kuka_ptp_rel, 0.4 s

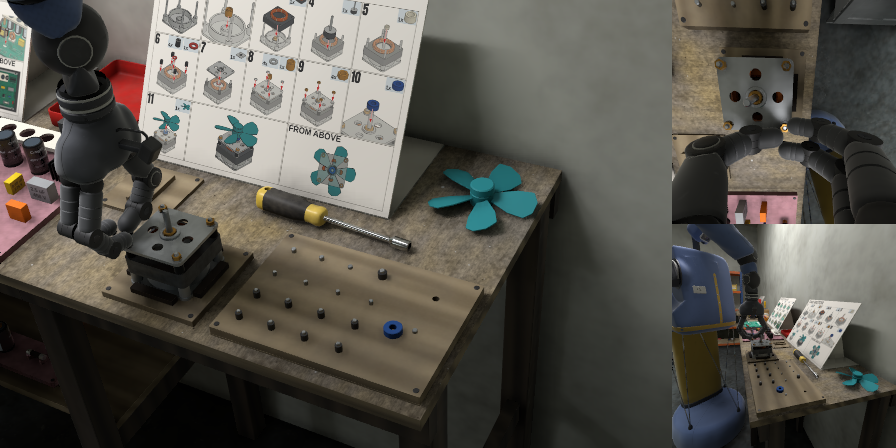R joints 120 18 -117 127 -60 13 -39, 555 2 66, -1 -1 -100, -57 -82 1, 0, tips 0 -12 159, 15 13 161, -15 5 157. Torso joints 574. Camera 787 -917 766, 2 79 -62, 99 -9 -7

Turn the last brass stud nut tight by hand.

PTP_REL {A1 -0.57, A2 0.18, A3 0.66, A4 -0.23, A5 -0.57, A6 0.03, A7 13.33}
SET_thumb({thumb_x 0.0, thumb_y -8.3, thumb_z 4.2})
SET_index({index_x 0.0, index_y 9.4, index_z 4.3})
